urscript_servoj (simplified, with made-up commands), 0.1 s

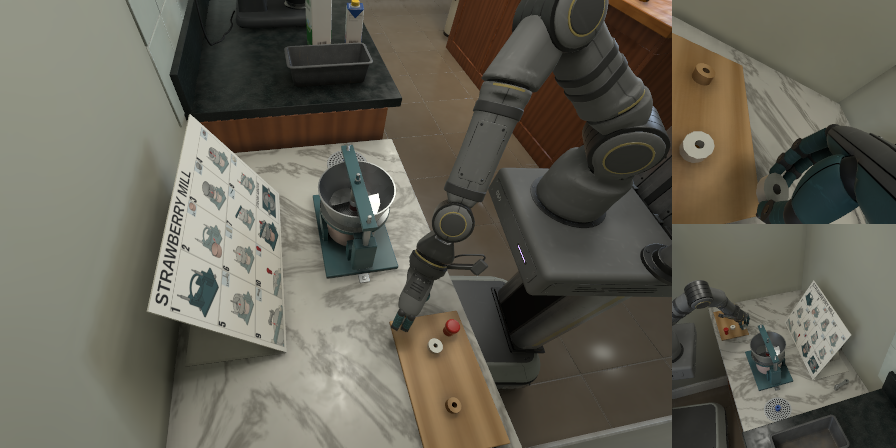R joints 19 44 45 123 35 -7 -82, 415 224 61, 1 0 -100, 57 82 0, 20, tips 13 23 104, 20 56 105, 6 55 105. Torso joints 576. Base. Camera 566 455 666, -2 -60 -80, -100 0 3
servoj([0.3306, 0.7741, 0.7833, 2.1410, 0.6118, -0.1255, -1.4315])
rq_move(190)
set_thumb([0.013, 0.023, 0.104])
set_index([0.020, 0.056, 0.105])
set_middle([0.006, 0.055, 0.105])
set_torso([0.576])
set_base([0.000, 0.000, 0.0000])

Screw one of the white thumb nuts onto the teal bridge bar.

servoj([0.4004, 0.5452, 0.7578, 2.1481, 0.6395, 0.1079, -1.3946])
rq_move(236)
set_thumb([0.014, 0.034, 0.101])
set_index([0.019, 0.050, 0.103])
set_middle([0.005, 0.050, 0.103])
